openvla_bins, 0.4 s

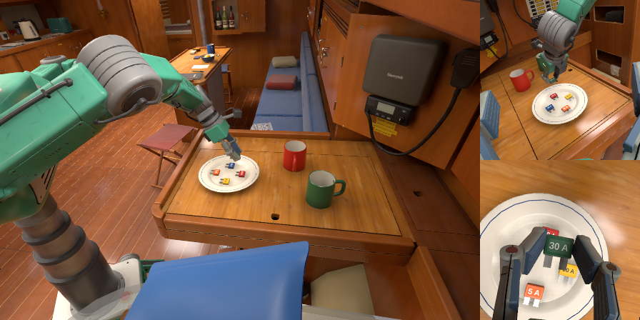R -10 -20 844, 55 71 44, -11 58 -80, 29. L -314 -264 872, 75 40 -52, -66 46 -60, 116. Camera 577, -6 -81 -58

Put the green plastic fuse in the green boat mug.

192 129 89 126 105 118 52 128 128 128 128 128 128 255
